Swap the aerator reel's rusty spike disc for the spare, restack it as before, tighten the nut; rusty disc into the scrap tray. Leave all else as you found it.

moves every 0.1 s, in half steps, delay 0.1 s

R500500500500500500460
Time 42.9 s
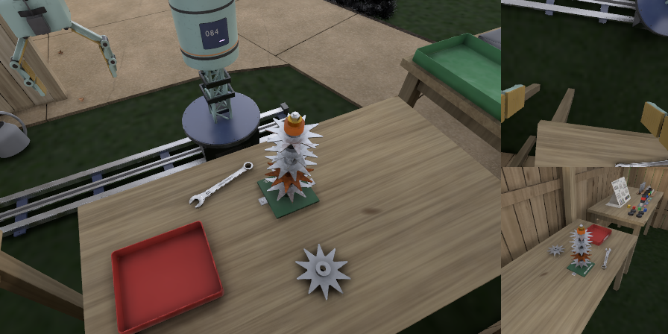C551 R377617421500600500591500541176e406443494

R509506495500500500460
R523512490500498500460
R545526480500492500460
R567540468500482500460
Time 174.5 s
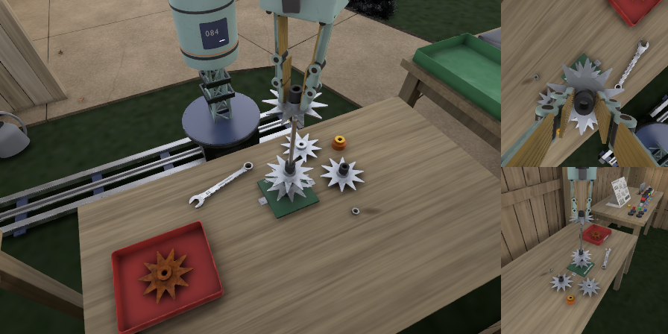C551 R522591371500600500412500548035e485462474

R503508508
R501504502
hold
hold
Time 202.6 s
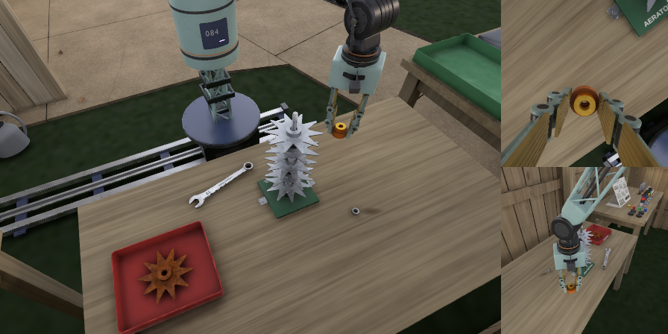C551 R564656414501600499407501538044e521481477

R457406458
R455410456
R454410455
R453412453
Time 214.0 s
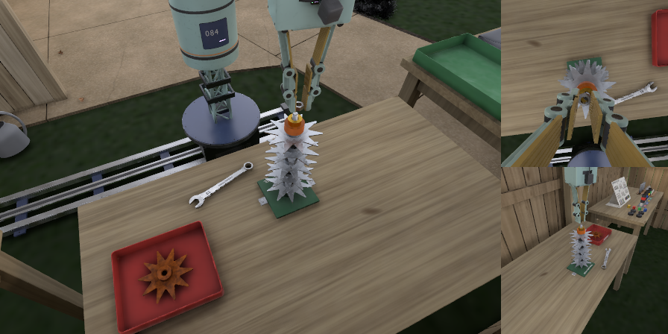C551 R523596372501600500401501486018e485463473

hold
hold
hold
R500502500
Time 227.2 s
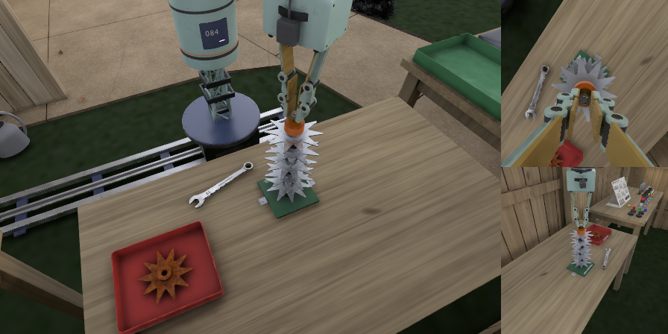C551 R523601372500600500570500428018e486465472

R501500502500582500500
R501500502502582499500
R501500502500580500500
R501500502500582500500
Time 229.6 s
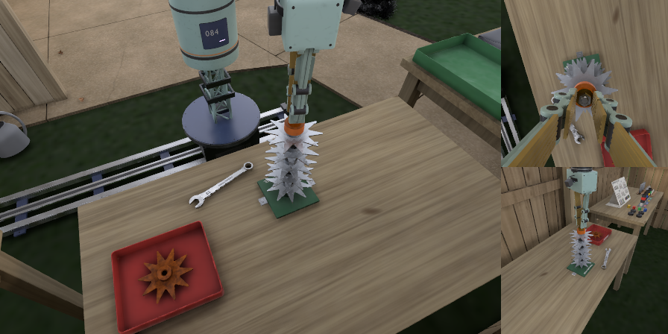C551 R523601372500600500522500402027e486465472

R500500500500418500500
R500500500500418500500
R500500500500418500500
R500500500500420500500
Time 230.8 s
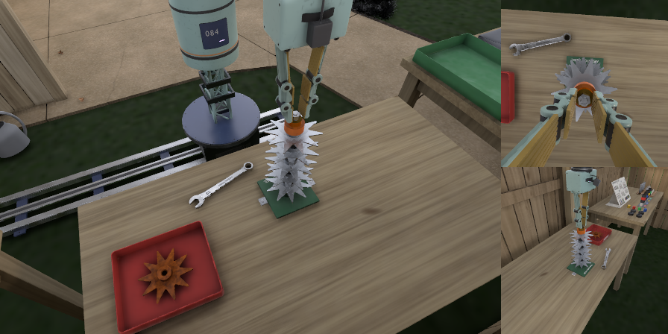C551 R523601372500600500591500541027e486465472

R500500500498418501500
R500500500500418500500
R500500500500420500500
R500502500500420500500
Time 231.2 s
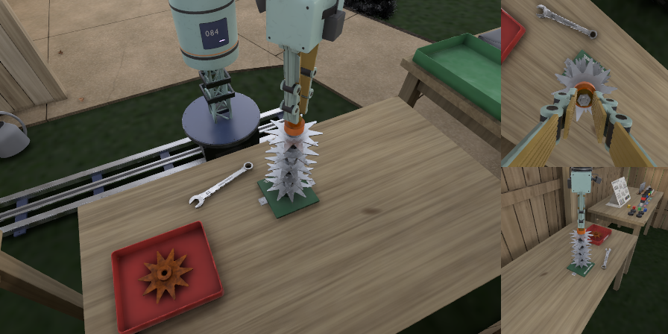C551 R523601372500600500550500586027e486465472

R500500500500418500500
R500500500500418500500
R500500500500420500500
R500498500500420500500
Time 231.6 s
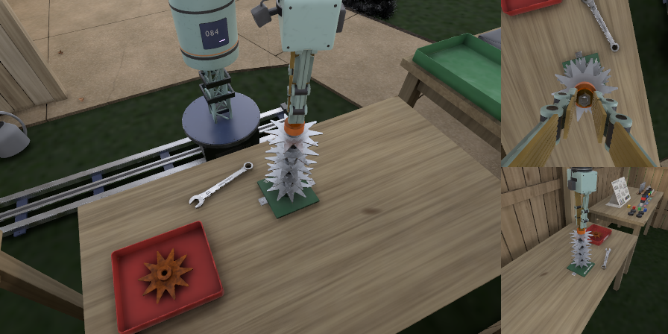C551 R523602372500600500491500600027e486465472

R500500500500418500500
R500500500500418500500
R500500500500422500500
R500502500500432500500
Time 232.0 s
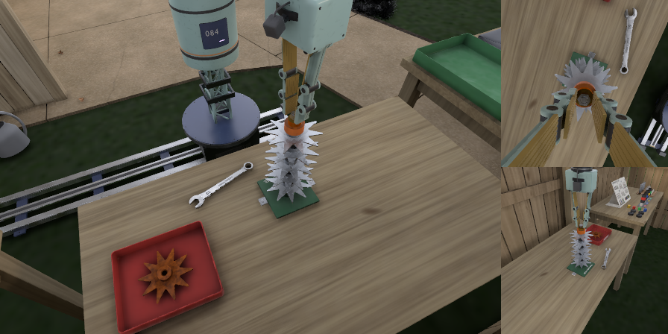C551 R523601372500600500435500576027e486465472

R500500500500450500500
R500500500500476500500
R500500500500494500500
hold
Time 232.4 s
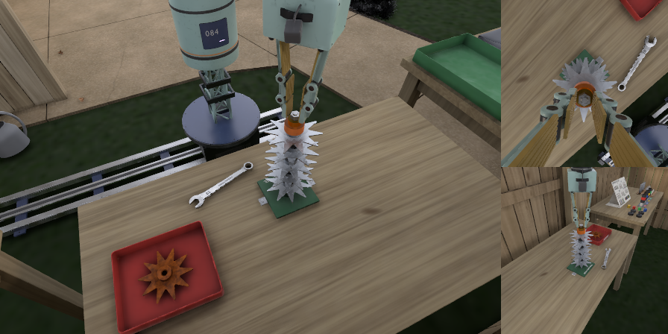C551 R523601372500600500412500547027e486465472

hold
R500500500500500500486
hold
hold
hold
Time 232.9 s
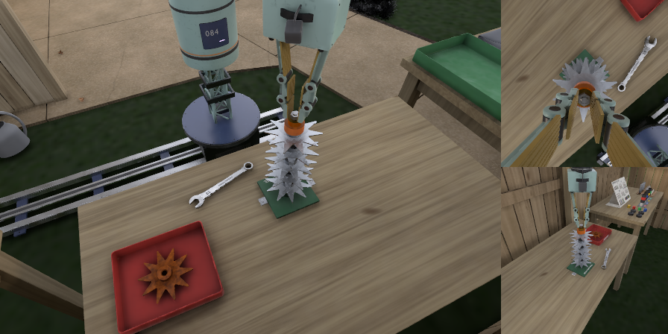C551 R523601372500600500412500547019e486465472

hold
hold
R500500500500516500500
R500500500500548500500
R500500500500572500500
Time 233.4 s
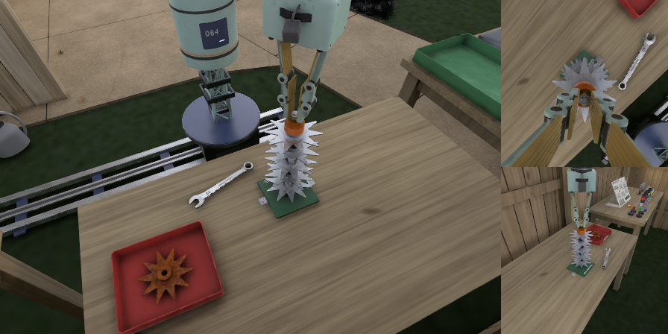C551 R523601372500600500416500555018e486465472

R500500500500582500500
R500500500500582500500
R500500500500580500500
R500500500500580500500
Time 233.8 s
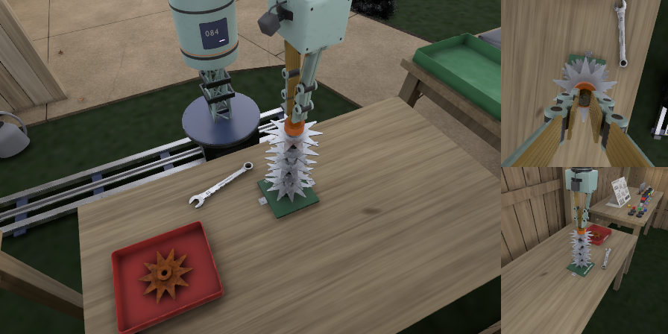C551 R523601372500600500463500593018e486465472

R500500500500582500500
R500500500500582500500
R500500500500582500500
R500500500500582500500
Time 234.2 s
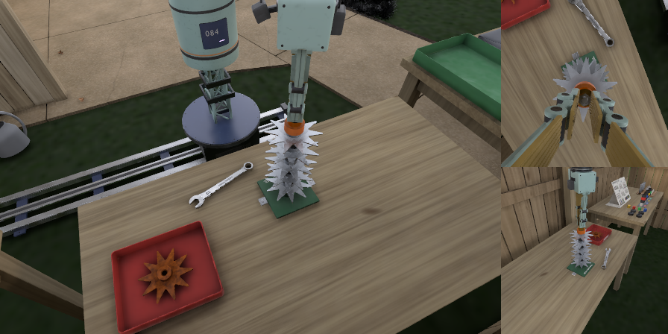C551 R523602372500600500523500597018e486465472

R498500501500582500500
R498500501500582500500
R498500501500582500500
R500500500500582500500
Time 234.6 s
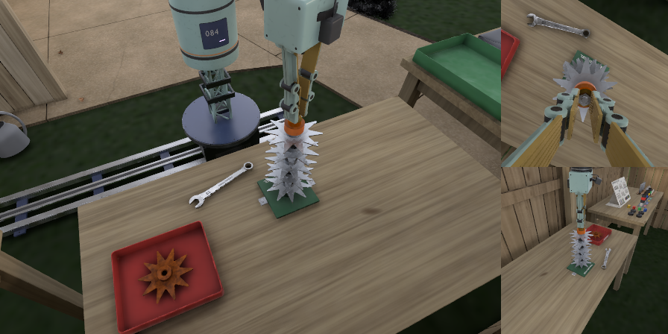C551 R523602372500600499581500559018e486465472

R501500502502580499500
R500500503502580499500
R498500501500580500500
R498500501500582500500
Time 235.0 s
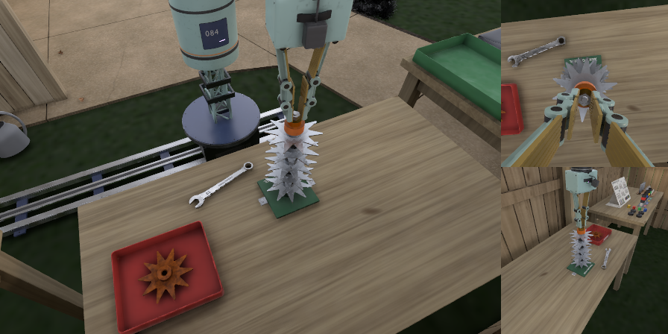C551 R523602372500600500600500510018e486465472

R501500502500582500500
R501500502502582499500
R501500502502582499500
R500500500500580500500
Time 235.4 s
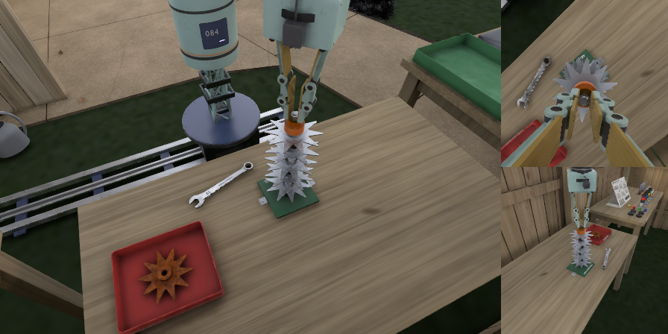C551 R523602372500600500583500444018e486465472

R501500502500580500500
R501500502500582500500
R501500502502582499500
R501500502502582499500
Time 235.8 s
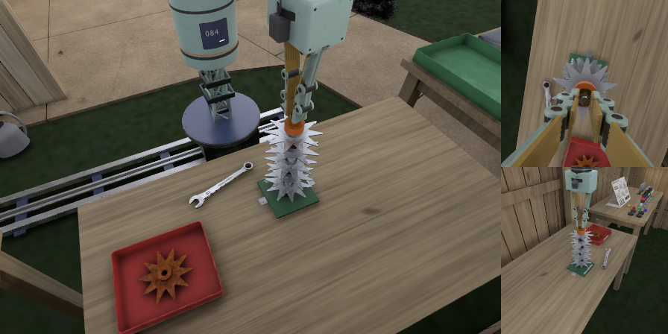C551 R523602372500600500542500409018e486465472

R501500502500582500500
R501500502500582500500
R501500502500582500500
R500500500500580500500
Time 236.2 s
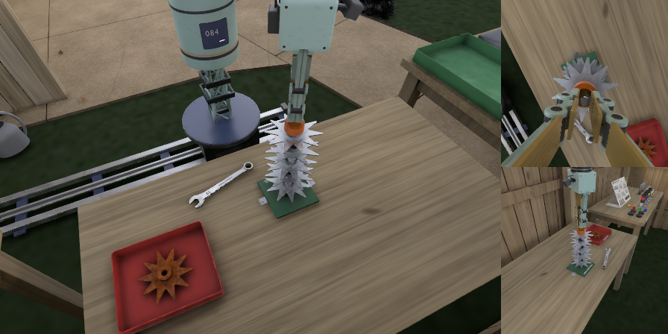C551 R523602372499600500473500404018e486465472

R501500502500580500500
R500500500499580498500
R501500502499572498500
R500500500500560500510
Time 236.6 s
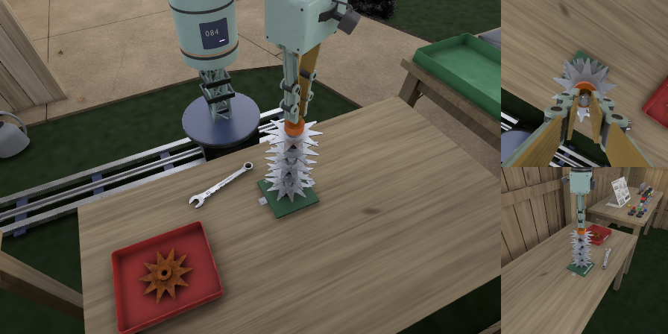C551 R523602372500600500425500434018e486465472

R500500500500536500508
hold
hold
R502500499502494499500
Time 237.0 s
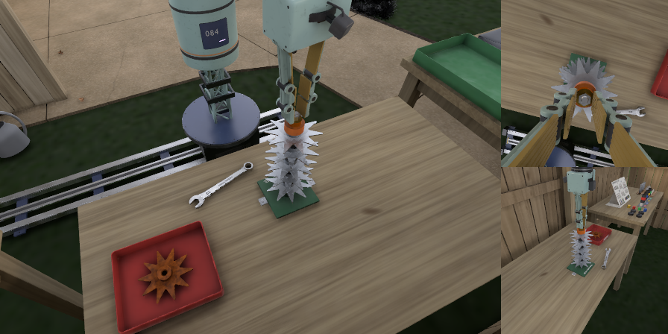C551 R523602372500600499415500447027e486465472

R500500500502466499500
R500500500500434500500
R500500500500420500500
R500500500500418500500
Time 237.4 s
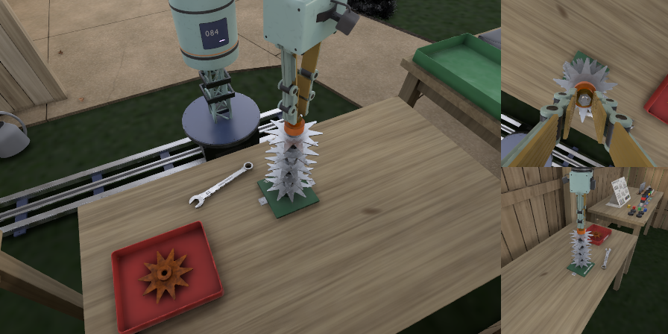C551 R523602372500600500443500418027e486465472

R500500500500418500500
R500500500500418500500
R500500500500418500500
R500500500500418500500
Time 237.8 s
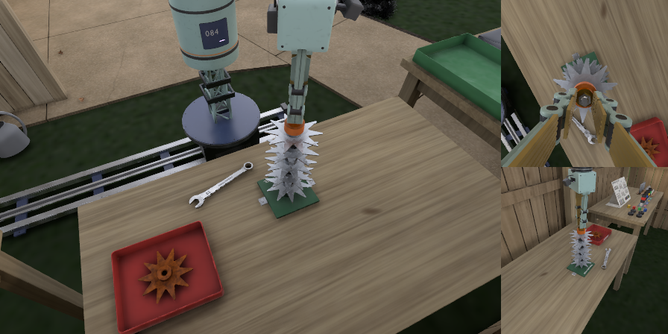C551 R523602372500600500493500400027e486465472

R500500500500418500500
R500500500500420500500
R500500500500420500500
R500500500500418500500
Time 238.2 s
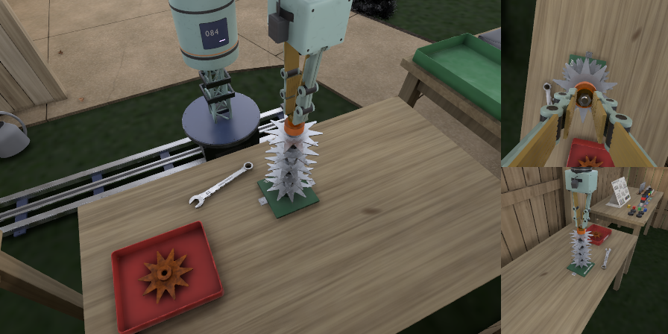C551 R523602372500600500559500419027e486465471

R500500500500418500500
R500500500500420500500
R500500500500418500500
R500500500500418500500
